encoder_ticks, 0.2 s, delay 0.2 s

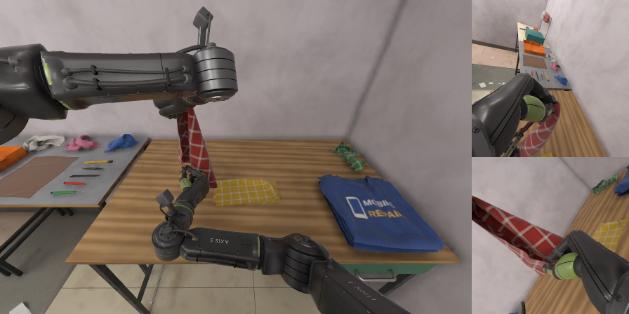R joints 53 -10 -81 83 -40 -94 171, 542 153 1043, 87 50 1, 50 -87 0, 0, tips 14 38 126, 17 50 125, 6 43 73, -10 40 65, -21 39 59. L joints 123 19 -101 95 59 -113 172, 578 145 1251, 85 3 -53, 4 -100 0, 0, tips 13 -47 123, 22 -49 125, 4 -47 125, -13 -47 122, -27 -49 109. Torso joints 421. Base. Head 0 36. Camera 111 2 1405, 81 0 -59, 0 -100 0
2649,1936,1126,2996,1594,979,3994,0,14,38,126,17,50,125,6,43,73,-10,40,65,-21,39,59,3445,2268,900,3128,2714,766,4009,0,13,-47,123,22,-49,125,4,-47,125,-13,-47,122,-27,-49,109,421,0,0,2048,2048,2458

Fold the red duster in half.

2654,1945,1123,3005,1601,977,3996,0,20,83,101,26,11,99,6,43,69,-10,40,61,-20,39,55,3445,2268,900,3128,2714,765,4009,0,21,-81,100,18,-25,112,5,-36,119,-13,-48,122,-27,-49,109,420,0,0,2048,2048,2459
